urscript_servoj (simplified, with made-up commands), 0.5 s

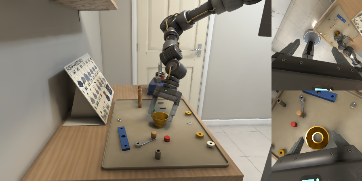R joints 37 64 -83 113 -20 -40 -92, 437 -349 915, 48 13 -87, 27 -96 0, 92. L joints 154 -13 -132 87 -26 64 -156, 455 -49 1431, 0 0 -100, 0 -100 0, 110. Torso joints 935. Base. Camera 876 193 1275, -48 -81 -34, -86 51 -1
right: servoj([0.6517, 1.1145, -1.4413, 1.9660, -0.3508, -0.6937, -1.6041])
right: rq_move(41)
left: servoj([2.6841, -0.2207, -2.3087, 1.5168, -0.4593, 1.1155, -2.7210])
left: rq_move(0)
set_torso([0.935])
set_base([0.000, 0.000, 0.0000])

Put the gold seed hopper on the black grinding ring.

right: servoj([0.6523, 1.1137, -1.4409, 1.9621, -0.3506, -0.6910, -1.6053])
right: rq_move(104)
set_base([0.000, 0.000, -0.0002])
